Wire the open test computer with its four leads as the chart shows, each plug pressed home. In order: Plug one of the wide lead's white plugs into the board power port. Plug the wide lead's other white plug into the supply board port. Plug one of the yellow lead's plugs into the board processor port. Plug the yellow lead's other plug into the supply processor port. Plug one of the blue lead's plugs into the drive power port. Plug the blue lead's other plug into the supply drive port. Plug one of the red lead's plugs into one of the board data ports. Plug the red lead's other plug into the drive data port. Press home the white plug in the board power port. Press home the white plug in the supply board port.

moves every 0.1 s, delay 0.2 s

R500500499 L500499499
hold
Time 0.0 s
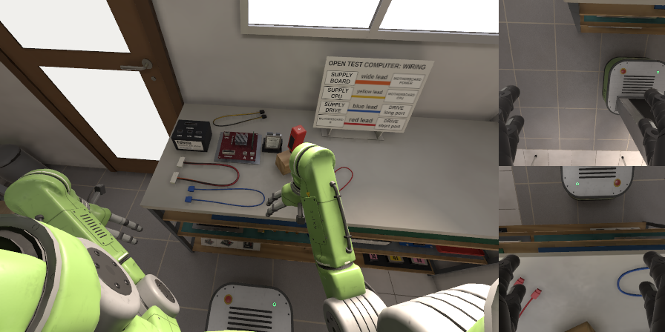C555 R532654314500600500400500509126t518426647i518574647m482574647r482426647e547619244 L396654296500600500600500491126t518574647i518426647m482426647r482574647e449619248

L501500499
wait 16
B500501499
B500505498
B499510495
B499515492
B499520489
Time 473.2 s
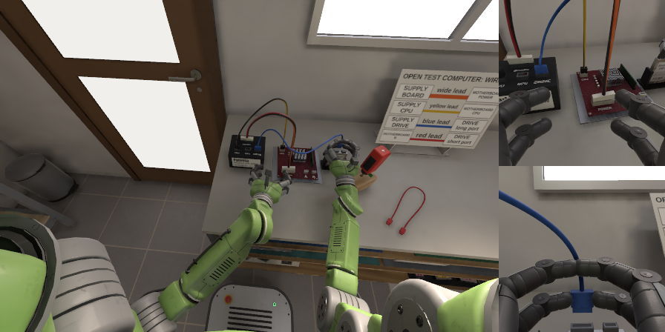C555 R585645379512481598599498488000t519491629i518500630m482517630r482482630e551647246 L518650346527540587596500471066t518541643i518459643m482459643r482540643e443639242

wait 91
R500502500499500500500
R500505502497500500500
R500508503
R499509503498500500500
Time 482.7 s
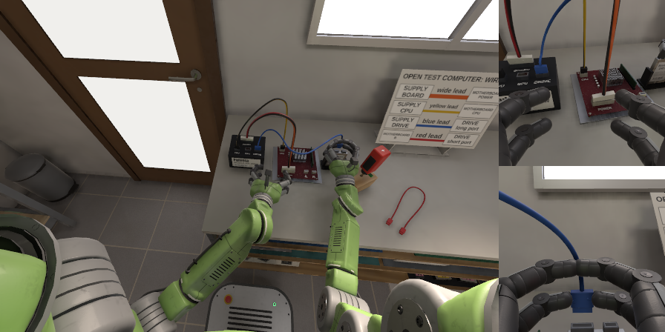C555 R585646379512482598599498488000t519491629i518500630m482517630r482482630e551647246 L518650346527540587596500471066t518541643i518459643m482459643r482540643e443639242

R499508501
R499504500
R499503499
R499502499
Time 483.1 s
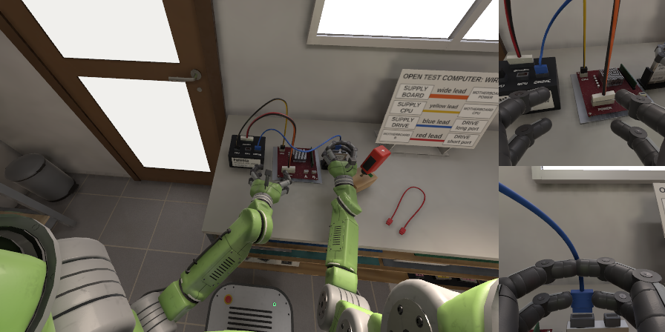C555 R585650381512485598599498488000t519491629i518500630m482517630r482482630e551647247 L518650346527540587596500471066t518541643i518459643m482459643r482540643e443639242

R499502499
R500502499
R500502499
R500502499
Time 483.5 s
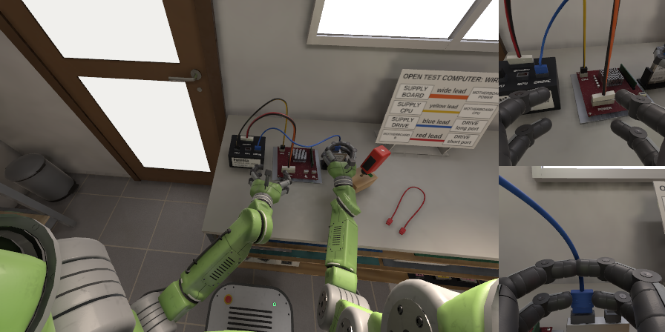C555 R585650381512485598599498488000t519491629i518500630m482517630r482482630e551648248 L518650346527540587596500471066t518541643i518459643m482459643r482540643e443639242

R499503499
R500503499
R500503499
R500504499
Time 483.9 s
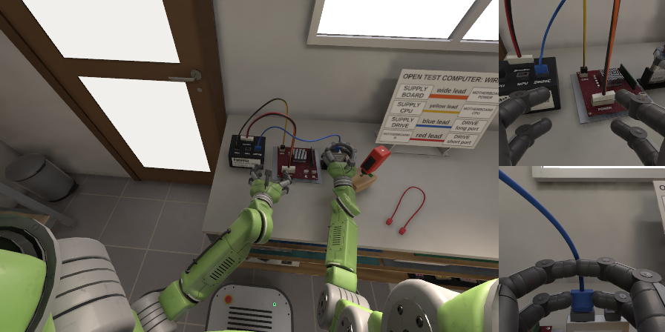C555 R585651381512484598599498488000t519491629i518500630m482517630r482482630e552648248 L518650346527540587596500471066t518541643i518459643m482459643r482540643e443639242

hold
hold
hold
hold
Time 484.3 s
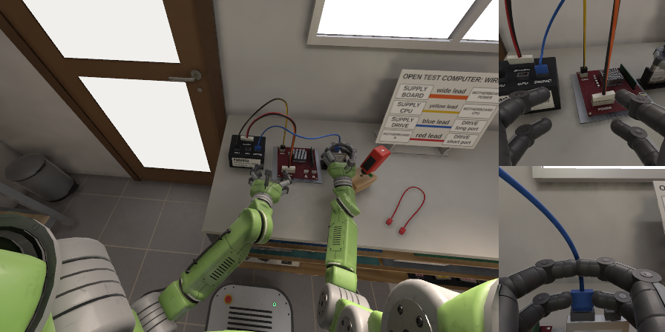C555 R586651381512484598599498488000t519491629i518500630m482517631r482482630e552648248 L518650346527540587596500471066t518541643i518459643m482459643r482540643e443639242

hold
hold
hold
hold
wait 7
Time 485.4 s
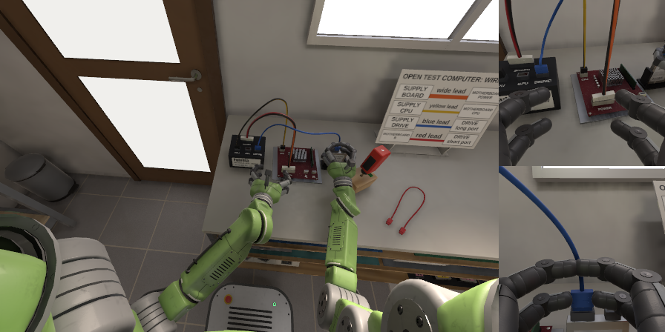C555 R586651381512484598599498488000t519491629i518500630m482517631r482482630e552648248 L518650346527540587596500471066t518541643i518459643m482459643r482540643e443639242

hold
hold
hold
hold
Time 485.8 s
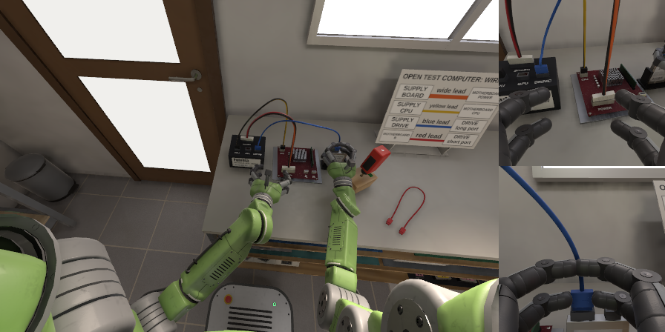C555 R586651381512484598599498488000t519491629i518500630m482517631r482482630e552648248 L518650346527540587596500471066t518541643i518459643m482459643r482540643e443639242

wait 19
R500504500
R500506500
R500508500
R500509500
R500511500
R500511500
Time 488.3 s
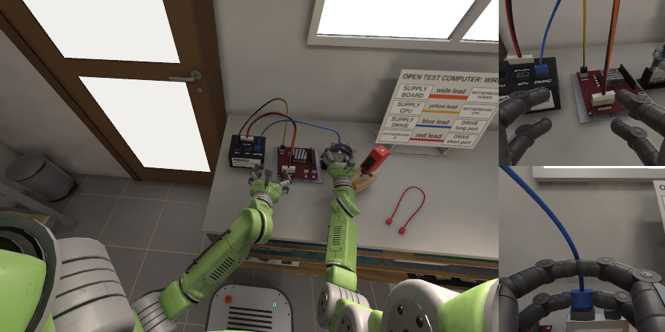C555 R586652381511484598599498488000t519491629i518500630m482517631r482482630e552648249 L518650346527540587596500471066t518541643i518459643m482459643r482540643e444639243

R500509500
hold
hold
hold
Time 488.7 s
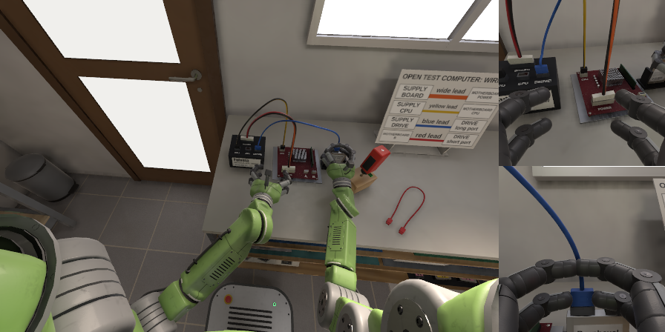C555 R586653381512484598599498488000t519491629i518500630m482517631r482482630e552648249 L518650346527540588596500471066t518541643i518459643m482459643r482540643e444639243

hold
hold
hold
hold
hold
hold
hold
Rm500471479
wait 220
R499503499t500515489i500477479m500474481r500526481 Lt500495495i500505493m500505493r500495493
R499499499t500504497i500494492m500485491r500515491 Lt500490489i500511488m500511488r500489488
R499498499t500491501i500516500m500501498r500500498 Lt500489489i500511489m500511489r500489489
Rt500485503i500524501m500507500r500494500 Lt500492493i500510494m500510494r500490494
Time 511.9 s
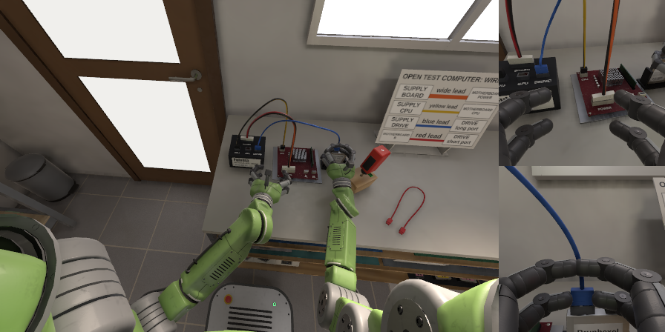C555 R585653381512484598599498488000t519491629i518500630m482517631r482482630e552648249 L518650346527540587596500471058t518538640i518463639m482463639r482537639e443639242

Rm500508500r500492500 Li500509498m500509498r500491498
Rt500493501r500493501 Lt500497500i500505500m500505500r500495500
R499498496m500502500r500497500 Lt500496500i500505500m500505500r500495500
R498499493 L500500499t500495500
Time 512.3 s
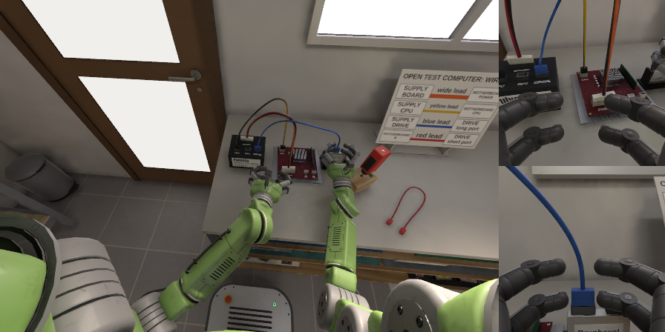C555 R585653380512485598599498488029t519477632i518521630m482523630r482477630e552648248 L518650346527540587596500471036t518528631i518476631m482476630r482524630e443639242

R497498489500499501500m500499500r500501500 Lt500496499i500503499m500502499r500498499
R495497484501499502500 Lt500491496i500512494m500511494r500489494
R491494479503499501500 Lt500497500i500501500m500501500r500499500
R486494476505500500500 Lt500496498i500508497m500508497r500492497
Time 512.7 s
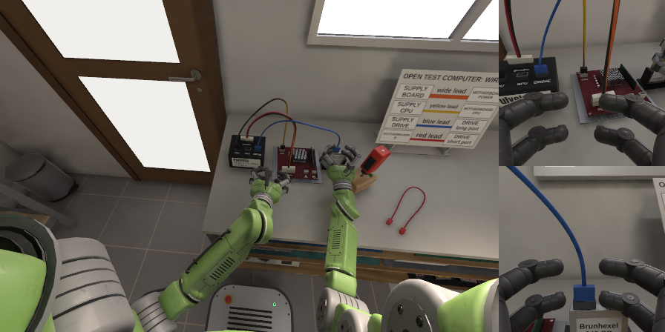C555 R584652377511485598599499489032t519476631i518524631m482524630r482476630e551648245 L518650346527540587596500471026t518522630i518480630m482479630r482520630e443639242

R484490472507501499500 L498499498499500500500t500502502i500495503m500496503r500505503
R485485469509503498500 L497500498497501501500
R487478467510506498500 L495500497495501502500
R489472466510508498500 L494500496493501502500
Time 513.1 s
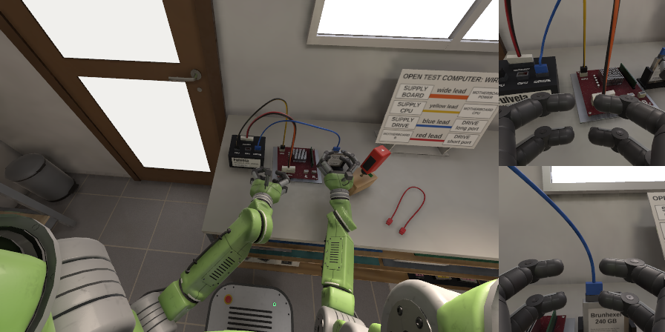C555 R579649367512478597599500488032t519476631i518524631m482524630r482476630e547648236 L518650346527541587596500470018t518519629i518484629m482484629r482516629e443639242

R492470470508511499500 L493500494490501503500
R495470477505513500500 L493500493488502504500i500499500
R499472484502513501500 L493501492485502505500
R501473489499513501500 L494502491483502506500
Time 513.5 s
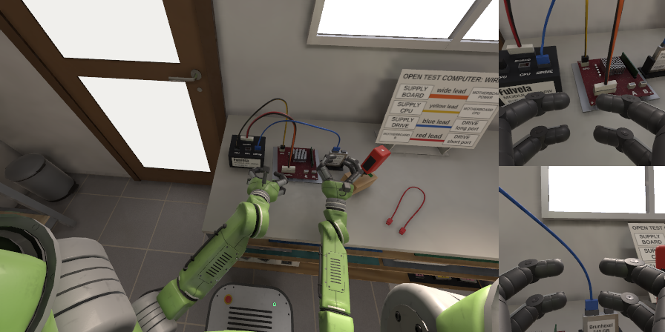C555 R575638355523467592597500475032t519476631i518524631m482524630r482476630e545648224 L515651344527552581595500469023t518520631i518481631m482481630r482520630e444638242

R504473491496514502500 L496501491481503507500
R507473492494515503500e507494499 L497501491481503507500
R510473493491515504500 L499501490481503507500
R511472494489515506500 L502503489481503507500
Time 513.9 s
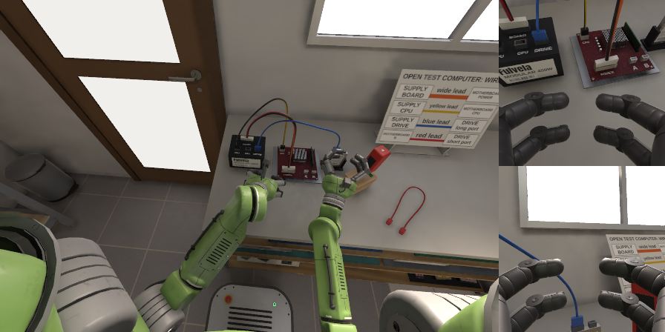C555 R577627350541470586591501458032t519476631i518524631m482524630r482476630e547645219 L513652340524572565594500465024t518520631i518480631m482481630r482520630e448634246

R514473495487516508500 L505503489481503507500
R517475496486517509500 L508504489481503508500
R521479497485517511500 L511505488482503508500
R525482498485516513500 L514507488482503508500
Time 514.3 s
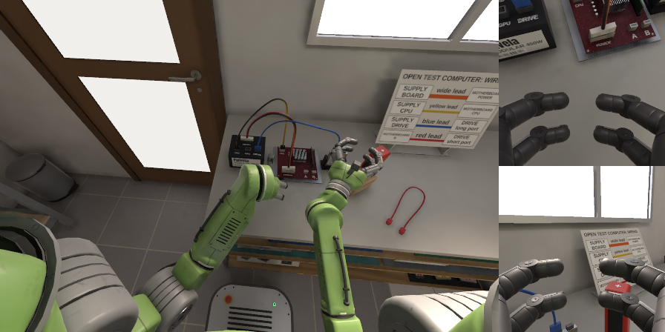C555 R583616348561488578579501439032t519476631i518524631m482524630r482476630e549642222 L514654336519588543592500461024t518520631i518480631m482481630r482520630e455629254

R532484497485515515500 L517508488482503508500
R538485496486513516500 L519508488483503508500
R542487496487511517500 L524510489486503507500
R544489495487510517500 L529511489488503505500
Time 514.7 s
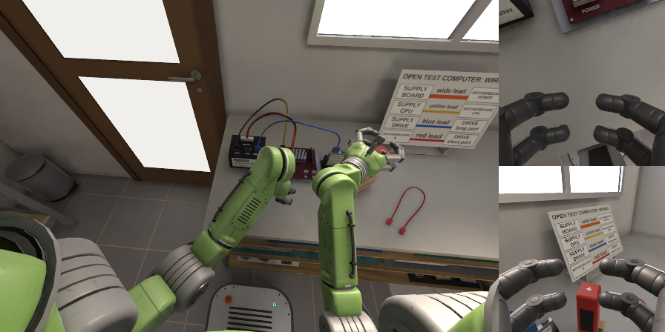C555 R595610346576515563564500423032t519476631i518524631m482524630r482476630e548637237 L520657330509598519590500457024t518520631i518480631m482481630r482520630e464622263

R546493494488508517500 L532512491491502504500
R547497494488507518500 L534512492494502502500
R547502494488505518500 L534512492496501501500
R547506495489504517500 L534512493498501501500
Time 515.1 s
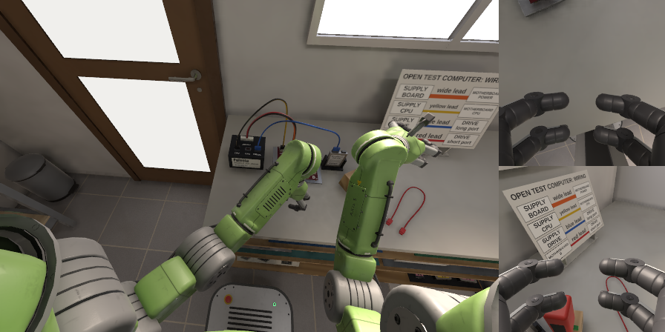C555 R613608344576543548554500416032t519476631i518524631m482524630r482476630e551629253 L532662326501600503589500454024t518520631i518480631m482481630r482520630e475617271

R547513494490502517500 L533513494499501500500
R546517494491501516500 L533513494
R543521494492500515500 L532514494
R540523495492500514500 L531513495
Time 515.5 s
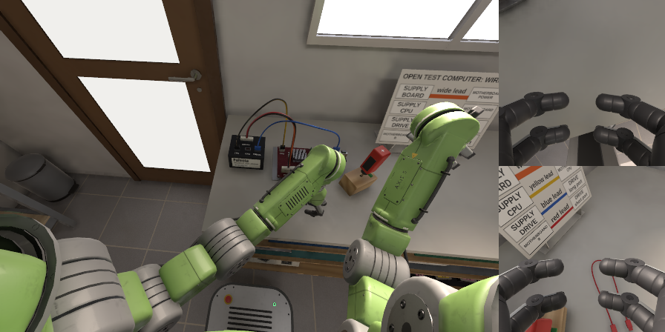C555 R630611343566565538550500413032t519476631i518524631m482524630r482476630e562619266 L544667323499600500588501452024t518520631i518480631m482481630r482520630e485616276

R534522496493500511500 L526512496
R526519496495501509500 L520510497
R516513497497501506500 L513507498
R509507498498500503500 L507503499
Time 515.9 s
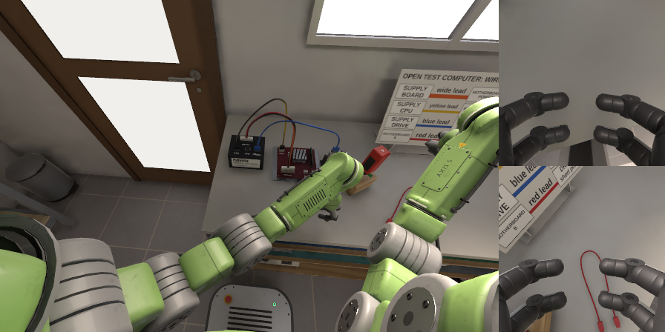C555 R648622340550582528550500413032t519476631i518524631m482524630r482476630e574612272 L558673321499600499588501452024t518520631i518480631m482481630r482520630e493615278

L502501499
R499500498 L500500499
hold
R499499499 L499499499
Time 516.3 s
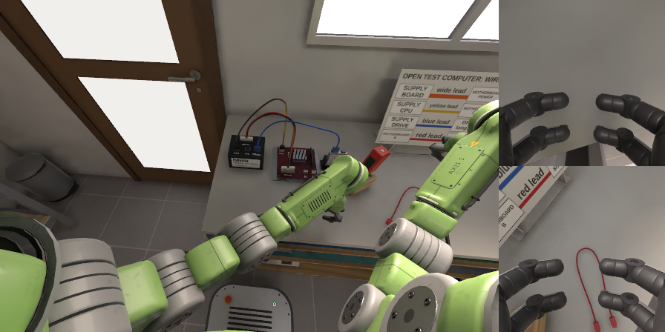C555 R652625340546585526549500413032t519476631i518524631m482524630r482476630e578610273 L561675321500600500588500452024t518520631i518480631m482481630r482520630e496615278

hold
B500495500
B501488500
B502478500
B503469500
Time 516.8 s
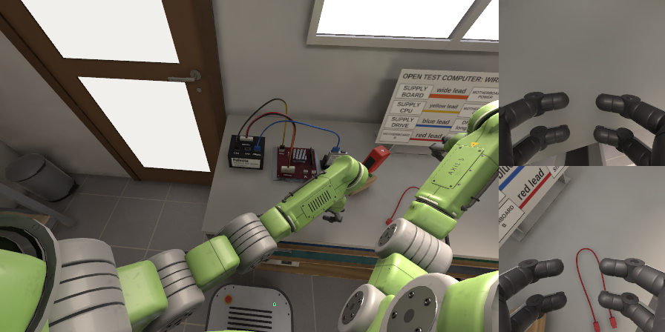C555 R652625340546585526549499413032t519476631i518524631m482524630r482476630e579611273 L561675321500600500588500452024t518520631i518480631m482481630r482520630e497615278

B503461500
B504455500
B504449500
B505445500
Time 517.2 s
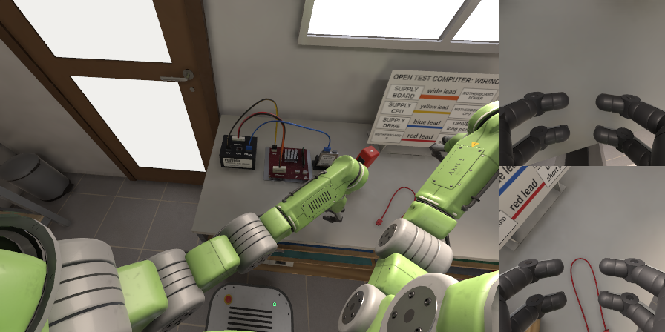C555 R653625340547585526549499413032t519476631i518524631m482524630r482476630e580611273 L562675321501600500588499452024t518520631i518480631m482481630r482520630e498615278

B505443500
B505443500
B505443500
B505446500
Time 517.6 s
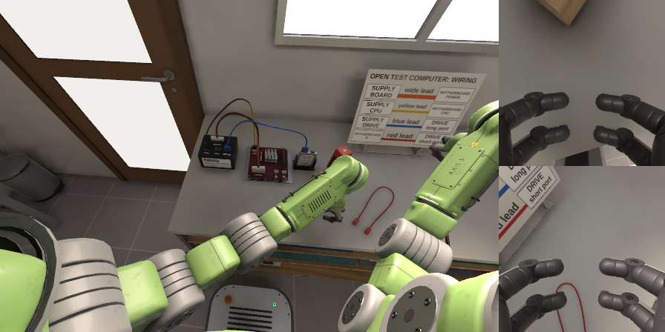C555 R652625340546585526549500413032t519476631i518524631m482524630r482476630e579611273 L561675321500600500588500452024t518520631i518480631m482481630r482520630e497615278

B504450500
B503455500
B503462500
B503470500
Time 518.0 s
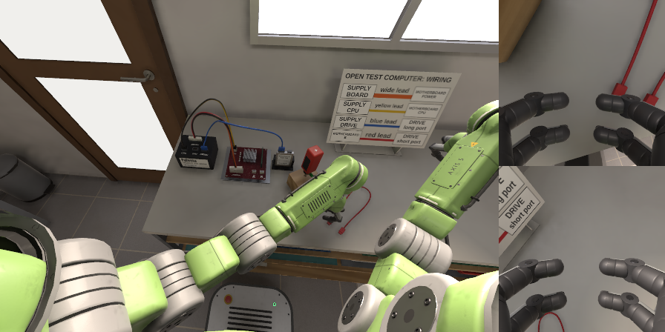C555 R651626340546585526549500413032t519476631i518524631m482524630r482476630e577611273 L560675321500600500588500452024t518520631i518480631m482481630r482520630e495615278

B502478500
B501487500
hold
hold
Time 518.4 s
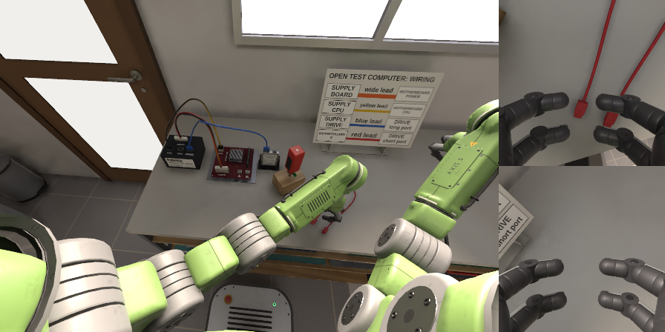C555 R651625340546585526549500413032t519476631i518524631m482524630r482476630e577611273 L560675321500600500588500452024t518520631i518480631m482481630r482520630e495615278

hold
hold
hold
hold
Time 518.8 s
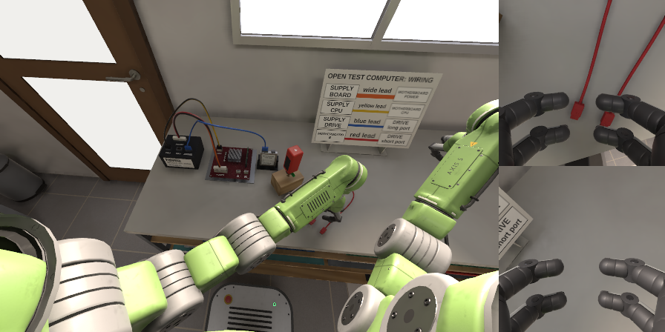C555 R651625340546585526549499413032t519476631i518524631m482524630r482476630e578611273 L561675321500600500588500452024t518520631i518480631m482481630r482520630e496615278

hold
hold
hold
L497504499
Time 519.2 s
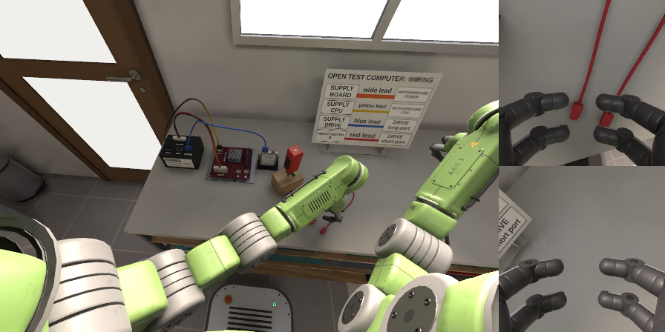C555 R652626340546585526549500413032t519476631i518524631m482524630r482476630e578611273 L561675321500600500588500452024t518520631i518480631m482481630r482520630e496615278

L496511499
L495518499500501500500
L495521500
L496521500
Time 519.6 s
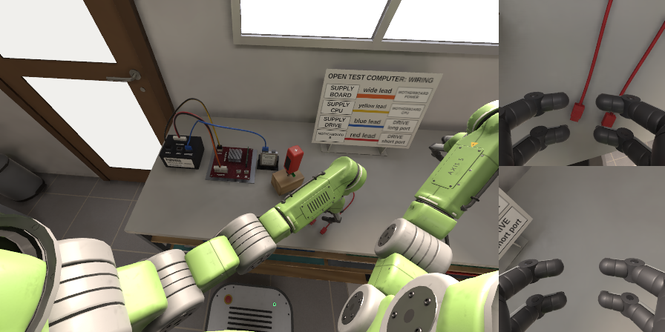C555 R652625340546585526549500413032t519476631i518524631m482524630r482476630e579611273 L561677321500600500588500452024t518520631i518480631m482481630r482520630e496616278

L497517499
L498511499
L498507499
hold
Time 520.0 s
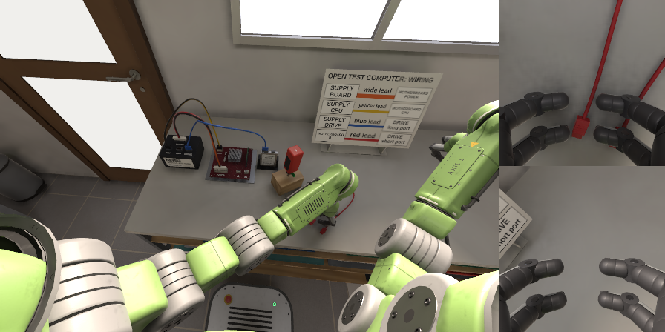C555 R652625340546585526549500413032t519476631i518524631m482524630r482476630e578611273 L559685321500600500587500452024t518520631i518480631m482481630r482520630e495619278

hold
hold
R499499499 Lt500495500i500505500m500505500r500495500
hold
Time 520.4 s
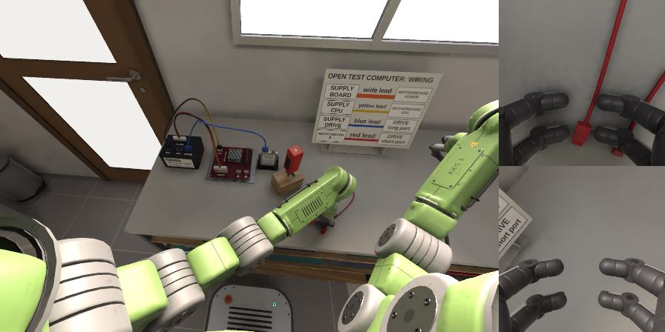C555 R652625340546585526549500413032t519476631i518524631m482524630r482476630e578611273 L559687321500600500588500452024t518520631i518480631m482481630r482520630e495619278

Lt500495500i500505500m500505500
Li500505500m500505500r500495500
Lt500497500i500505500m500505500
L499500499t500497500i500505500m500499500r500501500
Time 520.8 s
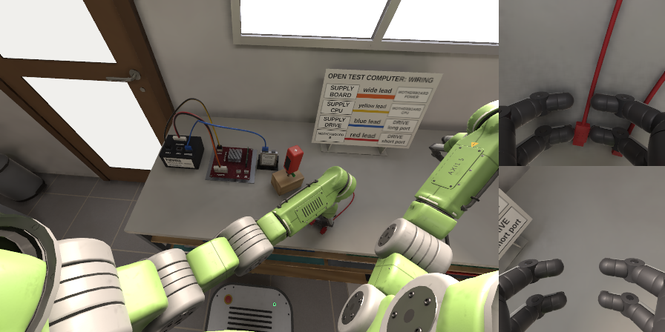C555 R652625340546585526549500413032t519476631i518524631m482524630r482476630e578611273 L559687321500600500588500452014t518515631i518485631m482485631r482516630e495619278

Lt500496500i500505500m500499500r500501500
Lt500496500i500505500
Lt500496500i500505500
Lt500496500i500505500
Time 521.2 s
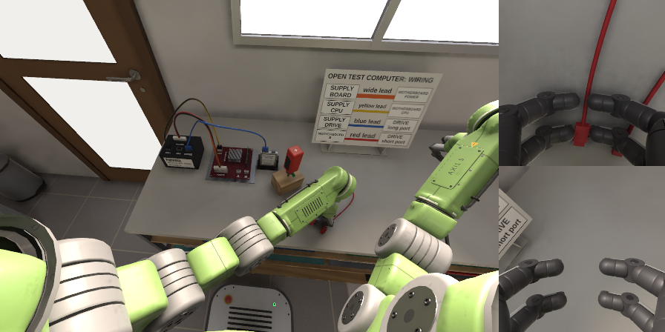C555 R652625340546585526549500413032t519476631i518524631m482524630r482476630e578611273 L559688321500600500587500452004t518511631i518491631m482485631r482515631e495619278

Lt500497500i500505500
Lt500499500i500506499
Lt500497497i500507495m500507496r500493497
Lt500489492i500518486m500519489r500482490
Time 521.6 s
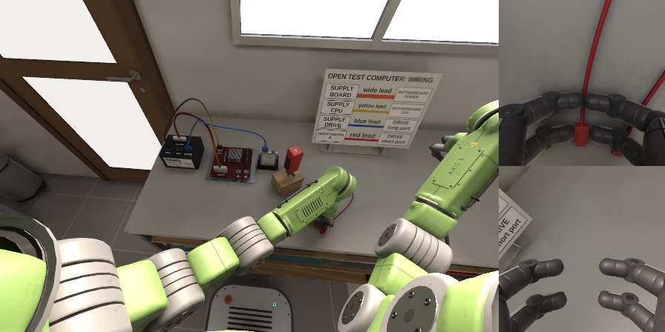C555 R652625340546585526549500413032t519476631i518524631m482524630r482476630e578611273 L559687321500600500587500452000t518508631i518494632m482485631r482516631e495619278

Lt500482486i500526476m500527480r500473481
Lt501480484i500528474m500528479r500472479
hold
hold
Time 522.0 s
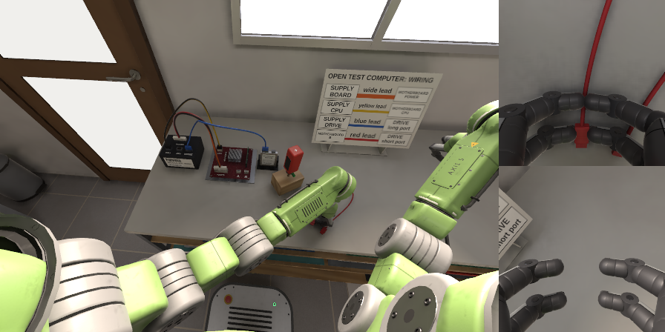C555 R652625340546585526549500413032t519476631i518524631m482524630r482476630e578611273 L559688321500600500588500452000t518508631i518495631m482487630r482513630e495619278

hold
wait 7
L499497499
L499493499
L499486499
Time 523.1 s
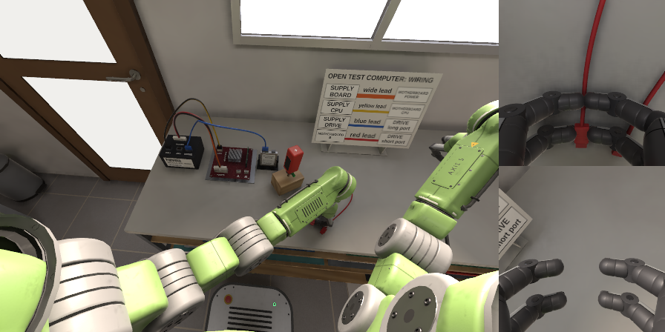C555 R652625340546585526549500413032t519476631i518524631m482524630r482476630e578611273 L559688321500600500587500452000t519508631i518495631m482487630r482513630e495619278

L499480499
L499473499
L499468499501500500500
L499463500502499499500
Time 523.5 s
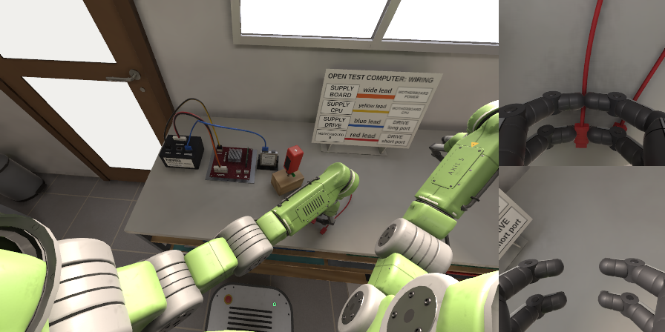C555 R652625340546585526549500413032t519476631i518524631m482524630r482476630e578611273 L559682321500600500588500452000t519508631i518495631m482487630r482513630e494618278

L499461500503499499500
R497500499 L499460501505498498500
R495501499 L499460502506498497500
R492504500499502502500 L499460502507498496500
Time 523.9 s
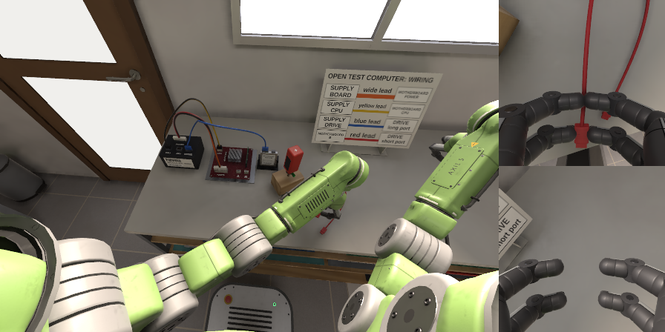C555 R652625340546585526549500413032t519476631i518524631m482524630r482476630e578611273 L559667322502600504588500453000t519508631i518495631m482487630r482513630e494615277

R489506500498504504500 L498460502508497496500
R489507500497505506500 L499460503510497496500
R490507500496506507500 L499461503511496496500t499481485
R491506500496506508500 L499462503511496496500
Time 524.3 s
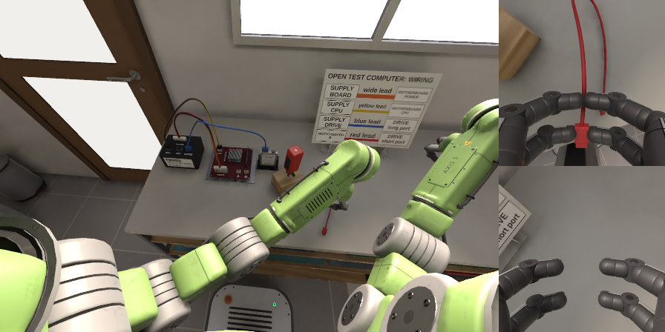C555 R649628340544587523546500411032t519476631i518524631m482524630r482476630e578611274 L559650323508599515590499456000t519508630i518495631m482487630r482513630e492611275

R491506500497506508500 L499462503511496496500i500529474
R491505499497507508500 L500462504511496495500t499480484i500529473
R492505499497507508500 L500462504512496495500m500529478
R492505499497507509500 L500462505512496495500
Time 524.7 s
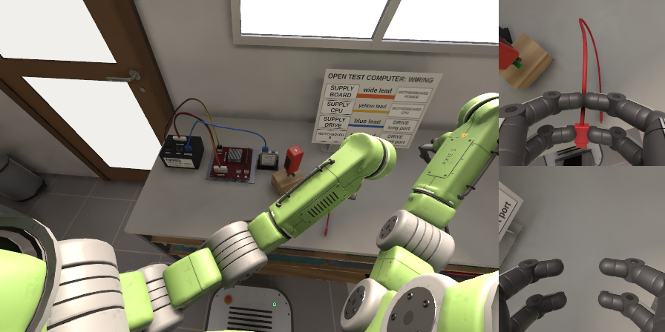C555 R646631340537592516540500408032t519476631i518524631m482524630r482476630e579607277 L559637325513595529592500460000t519508631i518495632m482487630r482513630e491609271

R492505499497506509500 L500463505512496496500i500530473
R492506499497506509500 L500463505512496496500
R492506499498507508500 L501463504513496496500
R492505499498507508500 L500462504513495496500t500480483r500471479
